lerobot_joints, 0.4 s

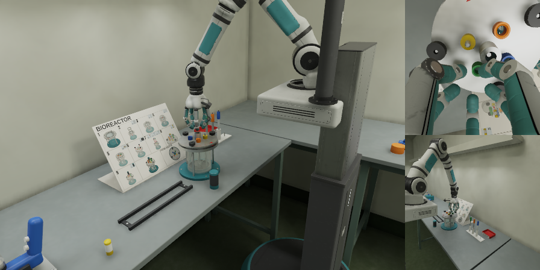R joints -23 31 119 0 30 8, 476 181 209, 0 0 -100, 96 27 0, 36, tips 0 -26 147, 25 -8 147, 15 21 147, -15 21 146, -25 -8 146. Torso joints 859. Base. Camera -311 1147 673, 57 -73 -38, -79 -61 -4
{"j1.pos": -23.4, "j2.pos": 30.5, "j3.pos": 119.1, "j4.pos": 0.0, "j5.pos": 30.3, "j6.pos": 7.8, "grip.pos": 23, "thumb_x.pos": 0.0, "thumb_y.pos": -25.7, "thumb_z.pos": 146.7, "index_x.pos": 24.9, "index_y.pos": -7.8, "index_z.pos": 147.0, "middle_x.pos": 15.4, "middle_y.pos": 20.9, "middle_z.pos": 146.8, "ring_x.pos": -15.1, "ring_y.pos": 21.2, "ring_z.pos": 146.4, "little_x.pos": -24.8, "little_y.pos": -8.1, "little_z.pos": 146.4, "t1.pos": 859.1, "forward.pos": 0.0, "left.pos": 0.0, "turn_left.pos": 0.0}

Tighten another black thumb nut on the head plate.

{"j1.pos": -23.1, "j2.pos": 29.0, "j3.pos": 122.0, "j4.pos": 0.0, "j5.pos": 28.9, "j6.pos": -38.0, "grip.pos": 23, "thumb_x.pos": 0.0, "thumb_y.pos": -25.6, "thumb_z.pos": 146.6, "index_x.pos": 25.1, "index_y.pos": -7.7, "index_z.pos": 147.0, "middle_x.pos": 15.5, "middle_y.pos": 21.0, "middle_z.pos": 146.8, "ring_x.pos": -14.9, "ring_y.pos": 20.8, "ring_z.pos": 146.4, "little_x.pos": -24.9, "little_y.pos": -8.1, "little_z.pos": 146.4, "t1.pos": 859.1, "forward.pos": -0.1, "left.pos": 0.1, "turn_left.pos": 0.0}
